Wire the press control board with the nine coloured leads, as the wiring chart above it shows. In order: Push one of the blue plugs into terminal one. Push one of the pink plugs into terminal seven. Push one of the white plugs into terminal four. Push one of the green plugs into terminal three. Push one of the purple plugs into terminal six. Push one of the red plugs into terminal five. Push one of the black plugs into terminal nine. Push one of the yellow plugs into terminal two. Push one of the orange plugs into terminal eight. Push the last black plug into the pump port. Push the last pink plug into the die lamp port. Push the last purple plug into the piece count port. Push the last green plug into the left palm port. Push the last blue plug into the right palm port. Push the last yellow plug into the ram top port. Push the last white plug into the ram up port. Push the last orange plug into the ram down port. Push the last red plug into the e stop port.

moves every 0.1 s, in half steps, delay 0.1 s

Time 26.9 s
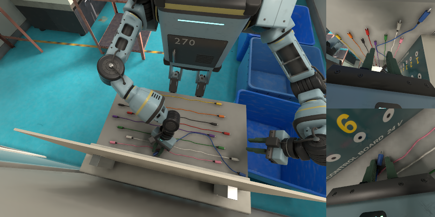C564 R488689281466582453419500559017e449610345 L586659283448582524458500409030e648633338

hold
hold
R496504501500500500500
hold
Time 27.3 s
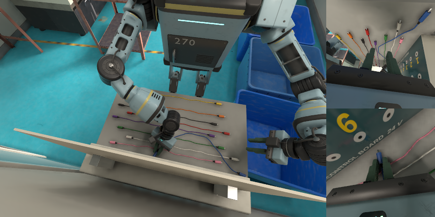C564 R488689281466582453419500559013e449610345 L586659283448582524458500409030e648633338

hold
R501484516500498498500
R511462530499496494500
R536442533496492491500
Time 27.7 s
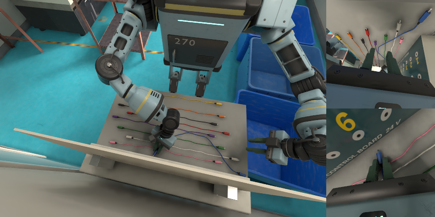C564 R489687283468582452418502558013e447609345 L586660283448582524458500409030e648633338

R560440530493488487500
R583454513492486483500
R597472495492486483500
R605484485492486483500
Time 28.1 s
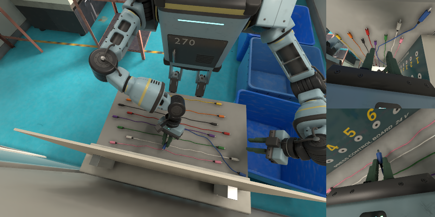C564 R503676288481582446414513550013e445603346 L586659283448582524458500409030e648633338

R604486481492486483500
R606486481492486483500
R604486481492486483500
R604488481492486483500
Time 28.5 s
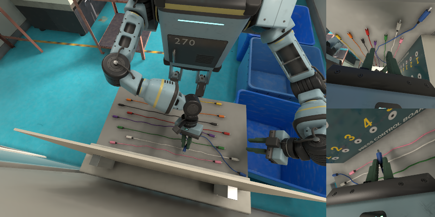C564 R526672284497580441412526540013e456605342 L586659283448582524458500409030e648633338

R604488481492486481500
R604486479492484481500
R601488476492484483500
R592502463492486483500
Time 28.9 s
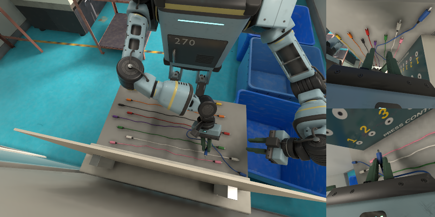C564 R549670280514576437413540528012e468608340 L586659283448582524458500409030e648633338

R575516449490488484500
R539524446493490487500
R507526457496494493500
R492518475
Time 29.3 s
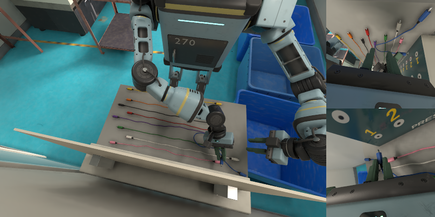C564 R562673270527571435415549519012e480613340 L586659283448582524458500409030e648633338

hold
hold
R500500500
hold
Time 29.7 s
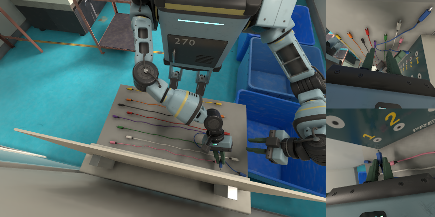C564 R561674269528571435415550519012e481615341 L586659283448582524458500409030e648633338

hold
hold
hold
R493500487498500500500
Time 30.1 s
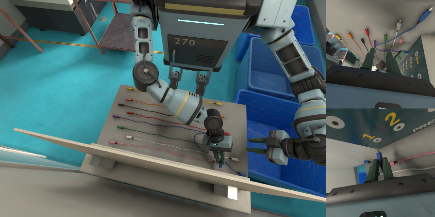C564 R561674268527571435415550519012e481615341 L586659283448582524458500409030e648633338

R488500474
R490500474
R495500479
R496500482
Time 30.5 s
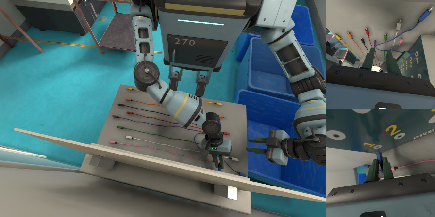C564 R560674264527570435415550518012e482615341 L586659283448582524458500409030e648633338

R495500485
R494498483
R493498479
R492498473498502500500
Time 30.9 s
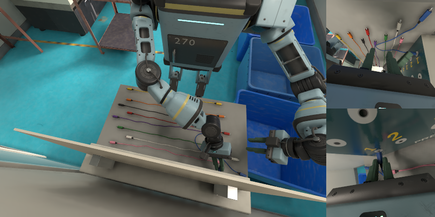C564 R559674262528571435415550518012e483615341 L586659284448582524458500409030e648633338

R491498469
hold
hold
R495498487
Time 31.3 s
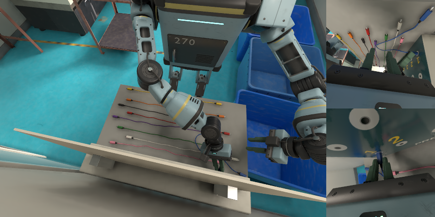C564 R559674260528572436415550519012e485615341 L586659284448582524458500409030e648633338

R497498495
hold
R499500496
hold
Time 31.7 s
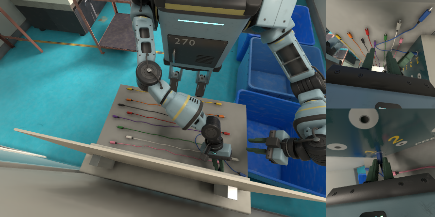C564 R559674260527571435415550519012e484614341 L586659283448582524458500409030e648633338

hold
R500500498
R500502502
hold
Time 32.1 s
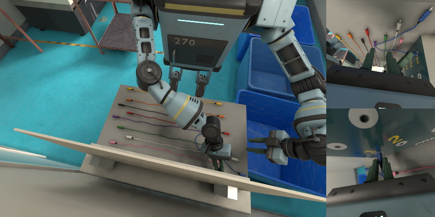C564 R559674260527571435415550519012e484615341 L586659283448582524458500409030e648633338

hold
R498500490
R496500482500500500517
R497500486
